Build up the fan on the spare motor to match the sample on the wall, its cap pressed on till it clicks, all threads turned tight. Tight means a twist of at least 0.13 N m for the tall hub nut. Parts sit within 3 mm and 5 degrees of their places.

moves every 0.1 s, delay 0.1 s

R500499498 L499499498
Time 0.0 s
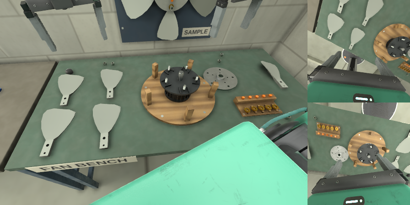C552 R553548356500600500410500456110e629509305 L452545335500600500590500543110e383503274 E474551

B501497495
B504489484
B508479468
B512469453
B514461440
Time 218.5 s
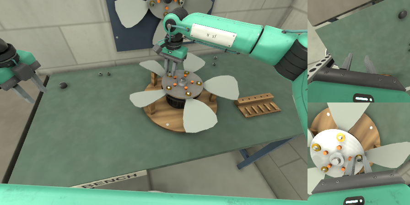C550 R515602381500600500407500537024e593548327 L404583329500600500531500595040e338547265 E503550

R501499499500439500500
R501499499500440500500e497499501
R501500499500452500476
R501499498500475500500
hold
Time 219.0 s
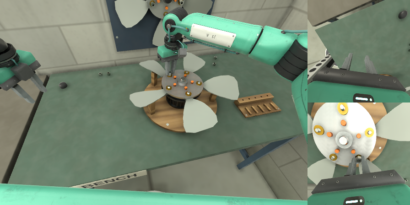C550 R515602381500600499412500453016e592548327 L404583329500600500531500595040e339547265 E503550

hold
R501499499500514500500
R501499499500537500500
R501498499500554500500
R501498499500561500500
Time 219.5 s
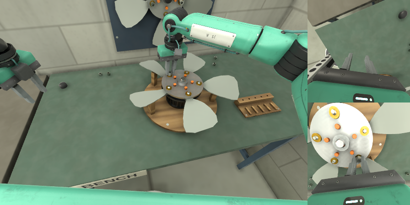C550 R515602381500600499400500494016e592548327 L404583329500600500531500595040e339547265 E503550

R501498499500563500500
R502498499500562500500
R502498499500562500500
R502498499500561500500
R502498499500562500500
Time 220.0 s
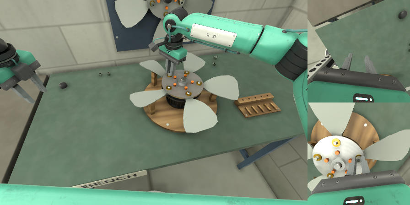C550 R515602381500600500451500587016e593547327 L404583329500600500531500595040e339547265 E503550

R502498499499561500500e497496501
R502498499499562500500
R502498499499562499500
R502498499500562499500
R502498499500562499500
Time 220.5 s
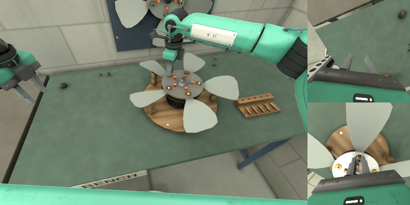C550 R515603381500600500556501583016e593546326 L404584329500600500531500595040e339547265 E503550

R502498499500562499500
R502498499500562500500e496493501
R502498499500562500500
R502498499499561500500
R502498498499562500500
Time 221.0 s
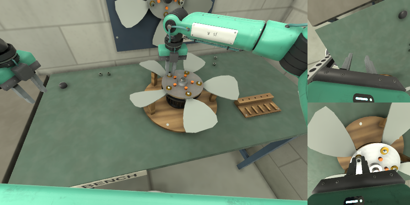C550 R515603381500600500599500487016e593543326 L404584329500600500531500595040e339547265 E503550

R501498499499562499500
R501498499499562499500
R501497499500563499500
R501497499500555500500
R502497499500544500500
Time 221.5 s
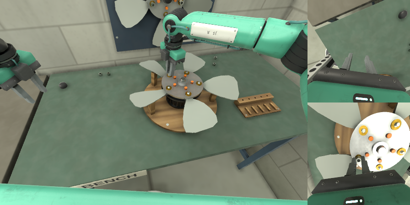C550 R515603381500600500534500406016e592541326 L404584329500600500531500595040e339547265 E503550

R501497499500532500500
R501497499500524500500
R501497499500516500500
hold
hold
